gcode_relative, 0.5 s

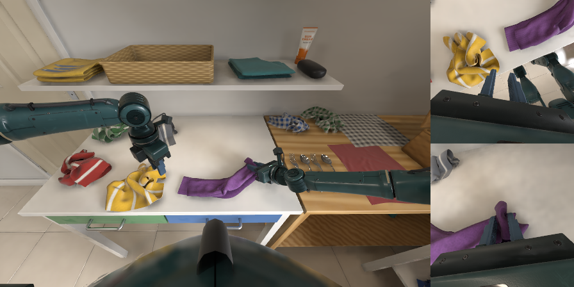R 539 -165 838, 71 46 -53, 49 -87 -9, 23. L 411 179 985, 0 0 -100, -63 -78 -1, 26. Base. Head 0 43. Camera 112 0 1370, 73 0 -68, 0 -100 0

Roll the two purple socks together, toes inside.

T1 G91 G1 X-2.9 Y4.4 Z0.0 A2.2 B1.5 C-1.6 S12.5
